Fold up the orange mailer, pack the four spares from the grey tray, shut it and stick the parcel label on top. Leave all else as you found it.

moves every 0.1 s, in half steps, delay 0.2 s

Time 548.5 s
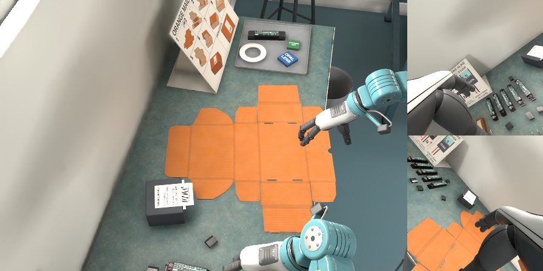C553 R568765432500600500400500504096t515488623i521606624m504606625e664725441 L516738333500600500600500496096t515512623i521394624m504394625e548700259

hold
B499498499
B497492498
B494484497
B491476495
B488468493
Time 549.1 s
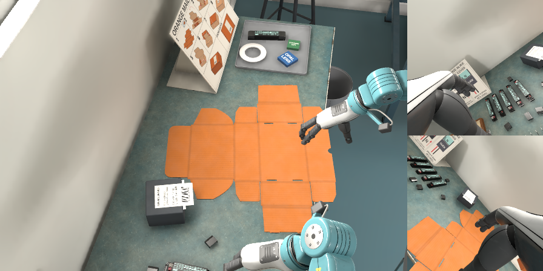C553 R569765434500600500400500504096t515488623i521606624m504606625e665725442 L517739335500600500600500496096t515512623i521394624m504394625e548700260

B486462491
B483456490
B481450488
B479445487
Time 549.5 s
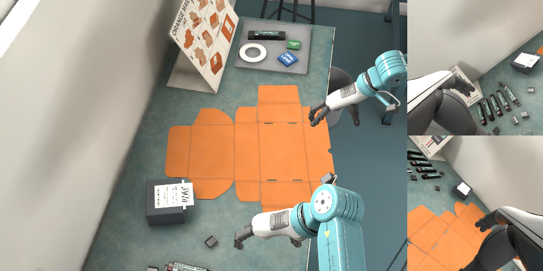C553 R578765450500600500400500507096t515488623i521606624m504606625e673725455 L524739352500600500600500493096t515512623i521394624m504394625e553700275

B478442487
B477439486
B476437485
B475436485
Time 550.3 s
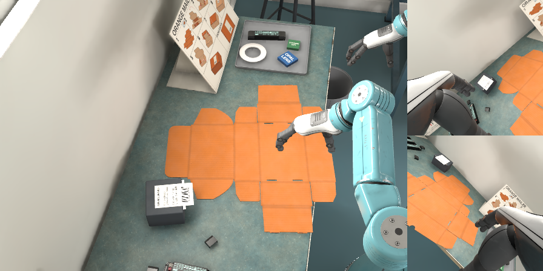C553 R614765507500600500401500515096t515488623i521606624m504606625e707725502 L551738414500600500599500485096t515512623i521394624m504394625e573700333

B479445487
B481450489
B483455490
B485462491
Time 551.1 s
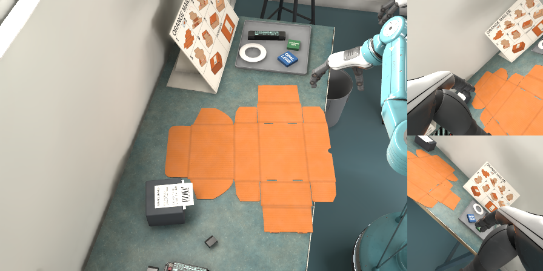C553 R645765549500600500402500522096t515488623i521606624m504606625e740725539 L576738460500600500598500478096t515512623i521394624m504394625e593700380

hold
hold
hold
hold
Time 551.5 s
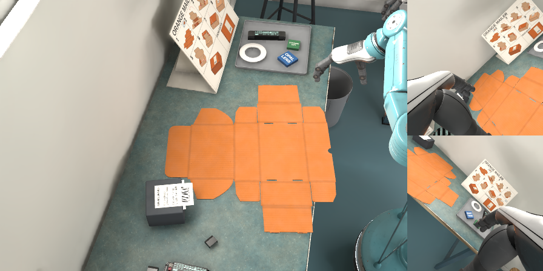C553 R648765552500600500403500523096t515488623i521606624m504606625e743725543 L578738464500600500597500478096t515512623i521394624m504394625e596700385

hold
Lt500501500i500499500
Lt500506498i500493497m500496498
Lt500514493i500485492m500489494
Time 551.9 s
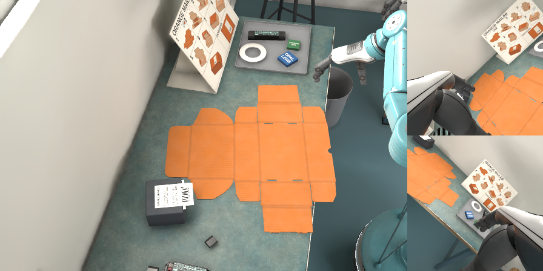C553 R648765552500600500403500523096t515488623i521606624m504606625e743725543 L578738464500600500597500478096t515512623i521394624m504394625e596700385

Lt502519488i500481488m500483489
Lt503518487i500482487m500484488
Lt500511490i500489490
Lt502505494i500494493m500492493
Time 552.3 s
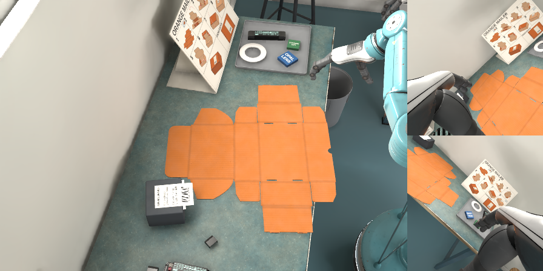C553 R648765552500600500403500523096t515488623i521606624m504606625e743725543 L578738464500600500597500478096t516529614i521379616m504380617e596700385

Lt498502497
Lt497500499
Rt500499500i500501500 Lt498500499
Rt500494498i500507497m500504498
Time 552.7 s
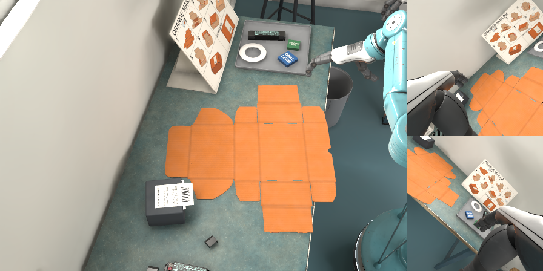C553 R648765552500600500403500523096t515488623i521606624m504606625e743725543 L578738464500600500597500478096t516536606i521371607m504370608e596700385

Rt500486492i500514492m500512493
Rt502481488i500519488m500515490
Rt504482486i500518487m500515489 Lt500500501
Rt500489490i500512489m500511491
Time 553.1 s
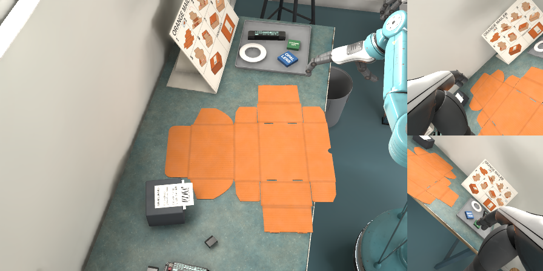C553 R648765552500600500403500523096t515477618i521614621m504614621e743725543 L578738464500600500597500478096t515536605i521370607m504370608e596700385

Rt501495495i500506493m500509493
Rt497499498
hold
R483496493501498503500t498504504i500494505m500494505 L488502484502504505500t500496505i500505505m500505505
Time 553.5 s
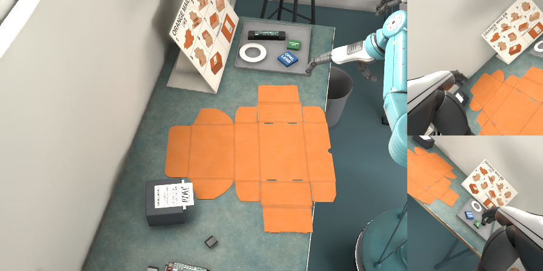C553 R648765552500600500403500523096t517464607i521629608m504629610e743725543 L578738464500600500597500478096t515536607i521370607m504369608e596700385

R446490481501494507500t500510509i500489510m500488510 L465506448503512515500t500489509i500510509m500511509
R415484468503490511500t500511509i500488509m500487509 L445512418504520521500t500488509i500512510m500512510
R403480464505490512500t500510507i500487509m500487509 L438514407505522524500t500490507i500514510m500513509
R405480465505490512500t500507504i500486508m500488508 L438514407505522524500t500494504i500515509m500512508e517508376
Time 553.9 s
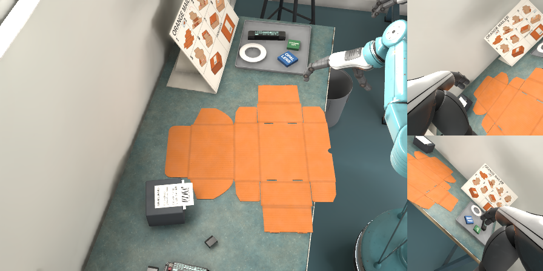C553 R640764549497600500402497520096t515470613i521622614m504622616e739725546 L573739457492600501596508472096t515529613i521377614m504377615e595701379

R407480466502490513500i500488507m500488506 L440512411505522524500t500496502i500515507m500513506e528506378
R411482466502490513500t500504502i500487505m500487503 L444512413505520524500t500497501i500516504m500513503e536506387
R420484471502490513500t500505503i500489502m500487501e425472531 L447512419504518521500t500495502i500512502m500512502
R427486475502492513500t500508505i500491501m500488500e434526504 L451512424504518521500t500492504i500509500m500511501
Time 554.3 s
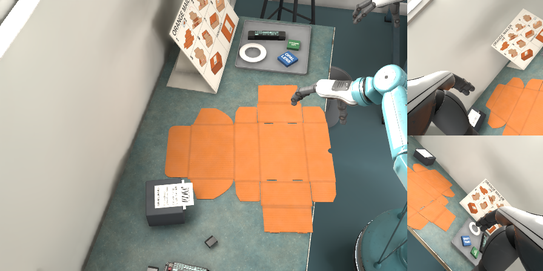C553 R620760542488599503401488512096t515479618i521606624m504606625e721720558 L559742437476597508587525457096t515520619i521396625m504393624e598703352

R421484473502490513500t500508504i500490500m500488500e429570483 L449512423504518521500t500491504i500510500m500512500
R411482466502490513500t500512503i500489500m500488500 L448514418505520524500t500489504i500511500m500512500
R404482462502488513500t500514502i500490500m500489500 L461510439505514516500t500489502i500510500m500512500
R404480462504488514500t500514501i500492500m500495500 L484504472t500492501i500505500m500505500
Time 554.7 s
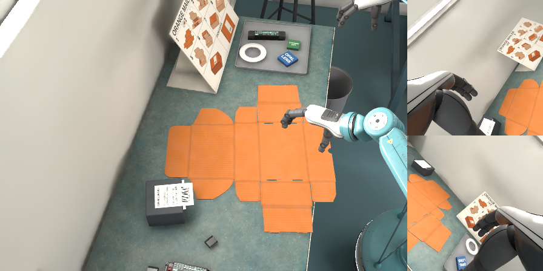C553 R603756536480598504402480505088t515488623i521591626m504590625e705723560 L548744421462592514575539447087t515511623i521411625m504409625e607704334

R405480465504488514500i500496500m500497500 Lt500490500i500503500m500505500
R406482467504490514500t500507499i500497500 L501500503500500500500t500490500
R407482466504490514500t500509500 Lt500490500
R408482464504490514500t500504500i500496499m500497499
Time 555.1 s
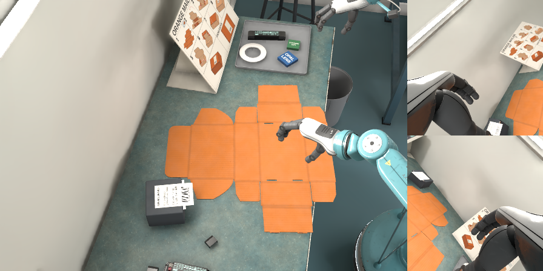C553 R582752528471596504404471496063t515504625i521582626m504582626e686734554 L544745415459589517571544444065t515498625i521418626m504418625e612705327

R407482466501490514500t500499500i500500499m500499500 Lt500496500i500505500m500503500
R408482468501490514500t500503500i500501500 Lt500501500i500501500m500500499
R408482468504490514500t501509499i500496500m500498500 Lt500497500i500499500m500499500
R410484467504490514500t500500499i500500501m500501500 Lt500491499i500504499m500502499
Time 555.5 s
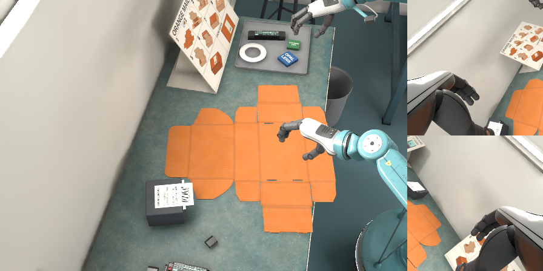C553 R561748520462593503408463488057t515508625i521580625m504580625e668737545 L544745415458589518571544444055t515491625i521421626m504420625e612705327

R437488478501492510500t500501500i500501500m500501500 Lt500500499i500499500m500499501
R474496492i500503500 Lt500499500m500499500
Lt500502500
hold
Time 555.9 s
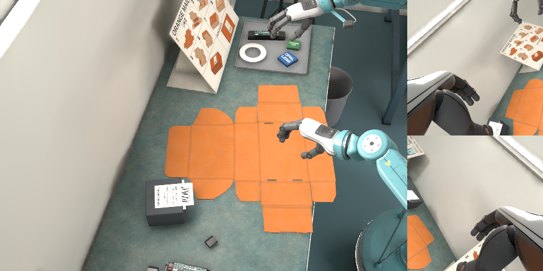C553 R545745514456590503412457482053t515512624i521580625m504581625e655735537 L544745415459589518571544444051t515487624i521421625m504420625e612705327

hold
R500504500 L498504499
R500512500e500516500 L499512502e502526501
R499522502e498528499 L499522502e502544501
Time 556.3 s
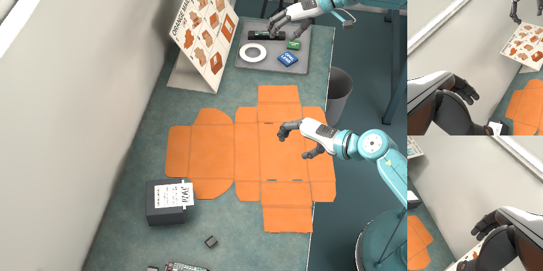C553 R546745515455589502412456482053t515513625i521581625m504581625e654735537 L544745415459589518571544444053t515488624i521420626m504419625e612705327

R499532502e498538499 L500532500e503554499
R500538500e498544499 L500538500e503558499
R500548500e500550500 L500548500e502564501
R500556500e500552500 L500554500e502568501
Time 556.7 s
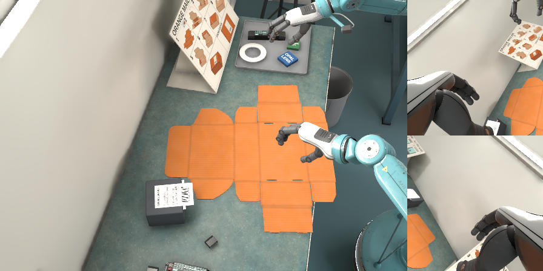C553 R546751515455589502412456482053t515513625i521581625m504581625e654740537 L544751415459589518571544444053t515488624i521420626m504419625e613713327

R500552500e500552500 L499552502e502564501
R500546500e497548501 L499546502e500558500
R500540500e496546502 L500540500e498552499
R499542502e496546502 L500542500e498552499
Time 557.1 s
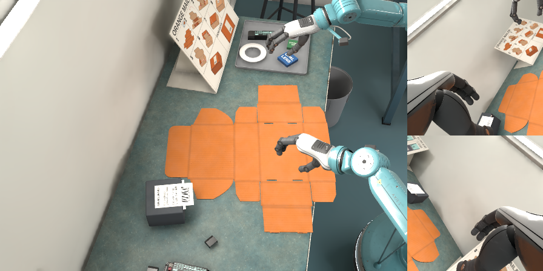C553 R546762515455589502412456482053t515513625i521581625m504581625e654751537 L544762415459589518571544444053t515488624i521420626m504419625e613727327

R499544502e496546502 L500544500e498554499
R500542500e496546502 L500542500e498552499
R500542500e496548502 L500542500e497552501
R500542500e496546502 L500542500e496552500
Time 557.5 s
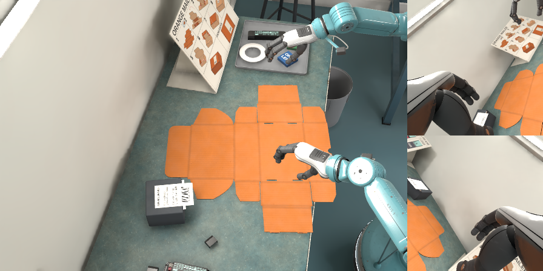C553 R545771515455589502412456482053t515513625i521581625m504581625e654761537 L544771415459589518571544444053t515488624i521420626m504419625e613738327

R500544500e496546502 L498544499e497552501
R500542500e496546502 L498540499e497550501
R500540500e494546503 L500538500e496550500
R500540500e494546503 L500542500e496552500
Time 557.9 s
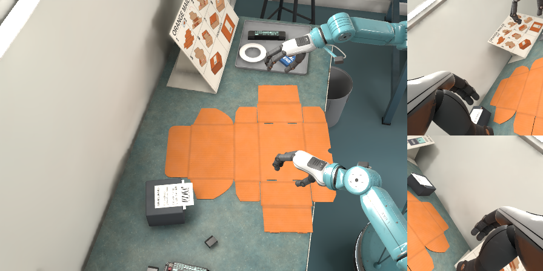C553 R545780515455589502412456482053t515513625i521581625m504581625e653771538 L544780415459589518571544444053t515488624i521420626m504419625e612749327

R500542500e495546504 L500544500e496552500
R500540500e495546504 L500540500e496550500
R500540500e494546503 L500540500e496550500
R500540500e494546503 L500540500e496550500
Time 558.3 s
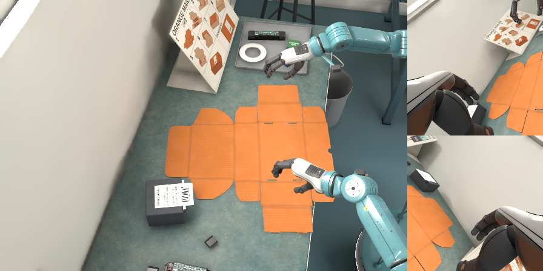C553 R545789515455589502412456482053t515513625i521581625m504581625e653781539 L544789415459589518571544444053t515488624i521420626m504419625e611760327

R500542500e495546504 L500542500e496552500
R500542500e495548504 L500542500e496554500
R500542500e494548503 L500542500e496554500
R500540500e494548503 L500540500e496554500
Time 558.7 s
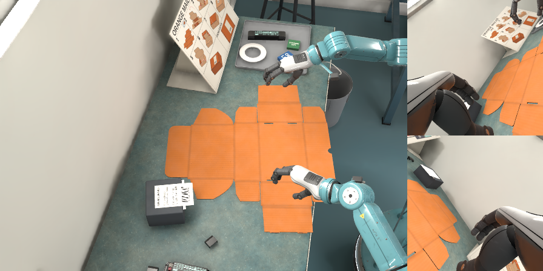C553 R545798515455589502412456482053t515513625i521581625m504581625e652792540 L544798415459589518571544444053t515488624i521420626m504419625e611771326

R500538500e494546506 L500540500e496554500
R500536500e493546505 L500536500e495554502
R500528500e490544506 L502526501e493550501
R501516498e493530505 L502518501e496538502
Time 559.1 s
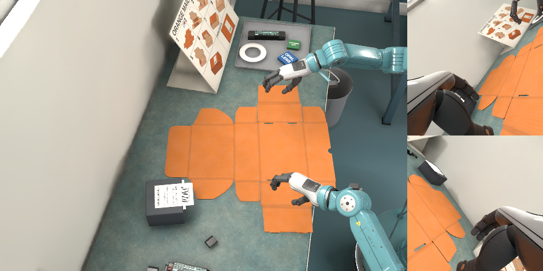C553 R546806515455589503412456482053t515513625i521581625m504581625e651802541 L544806415459589518571544444053t515488624i521420626m504419625e610783326

Re496514502 Le501524503
L501500498
hold
R500504500
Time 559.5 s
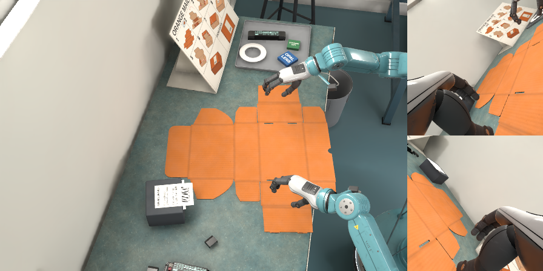C553 R546809515455589503412456482053t515513625i521581625m504581625e649808542 L544809415458589518571544444053t515488624i521420626m504419625e609791327

hold
hold
E510499
E534496
E567492
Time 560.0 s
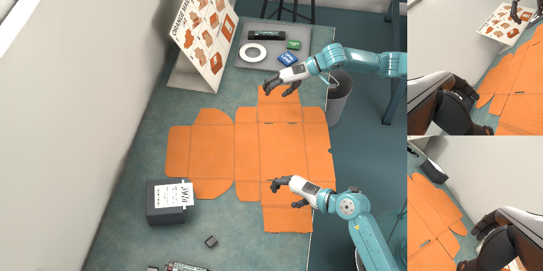C553 R546809515455589502412456482053t515513625i521581625m504581625e649808541 L544809415459589518571544444053t515488624i521420626m504419625e609791327

E598489
E619487
E625486
E614487
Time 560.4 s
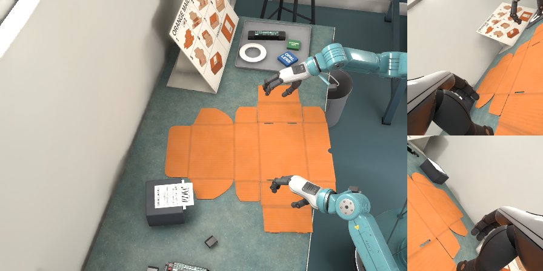C553 R546809515455589502412456482053t515513625i521581625m504581625e649808541 L544809415459589518571544444053t515488624i521420626m504419625e609791327

E587490
E552494
hold
hold
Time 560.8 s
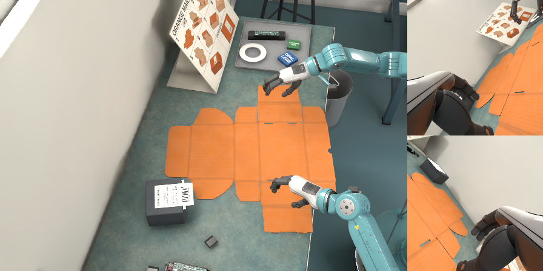C553 R546809515455589502412456482053t515513625i521581625m504581625e649808541 L544809415459589518571544444053t515488624i521420626m504419625e609791327

hold
hold
hold
hold
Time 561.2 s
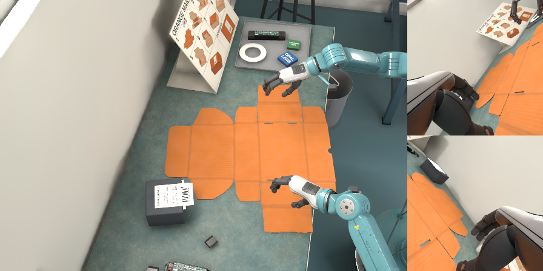C553 R546809515455589502412456482053t515513625i521581625m504581625e649808541 L544809415459589518571544444053t515488624i521420626m504419625e609791327

R460504515 L460504515
R423508530 L421510531
R405518534 L404518537
R409526531 L409526531
R423546522 L421546521
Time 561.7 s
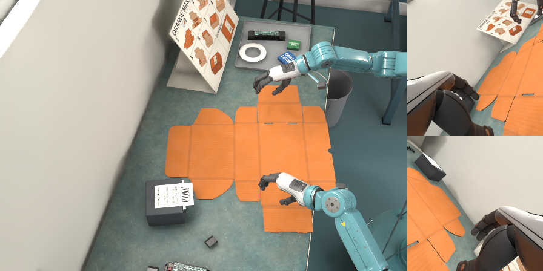C553 R535811519456590502412457482053t515513625i521581625m504581625e644806540 L534811419459589518571543444053t515488624i521420626m504419625e605793332

R439562512 L435562511500500502500
R464548504502502501500 L462548505
hold
hold
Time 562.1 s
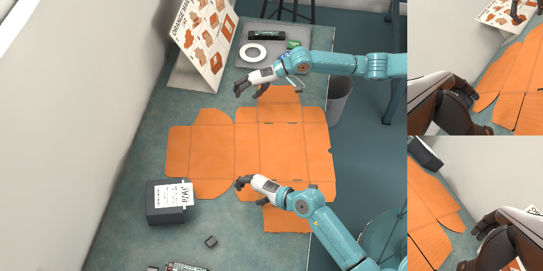C553 R520821523456590502412457482053t515513625i521581625m504581625e634802534 L518821423459590517571543444053t515488624i521420626m504419625e599796343

hold
hold
hold
hold
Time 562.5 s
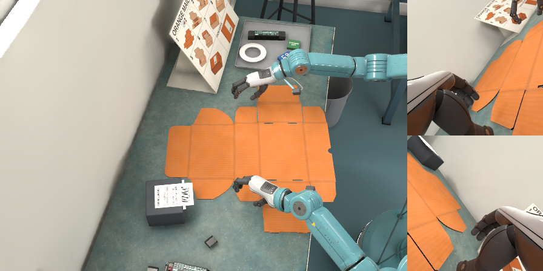C553 R520821523455589503412456482053t515513625i521581625m504581625e633802533 L518822423459589518571544444053t515488624i521420626m504419625e599797344

L500500498
hold
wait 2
R500514500 L500514502
R501526498 L501526504
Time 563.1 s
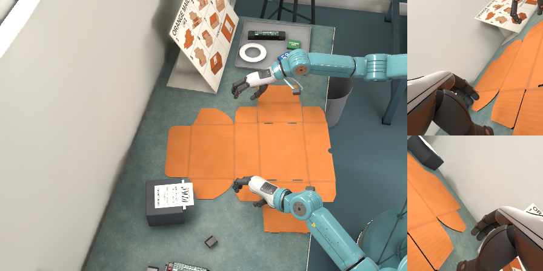C553 R520821523455589503412456482053t515513625i521581625m504581625e633802533 L518822423458589518571544444053t515488624i521420626m504419625e599797344

R503532497 L501532506
R501528498 L501528506
R501520498t500499500 L502520501
R500520498
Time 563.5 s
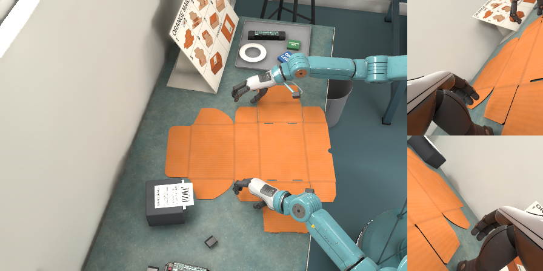C553 R520826522455589503412456482052t515514624i521581625m504581625e634804532 L518826424458589518570544444053t515487624i521420626m504419625e600799345

Rt501497500
Rt502496500 Lt503504501
Rt502495501
Rt503494501 Lt503505501
R498516499 L499516504t504505501
R506510492t503493501 L507508511t504506501
R515504484 L514502517
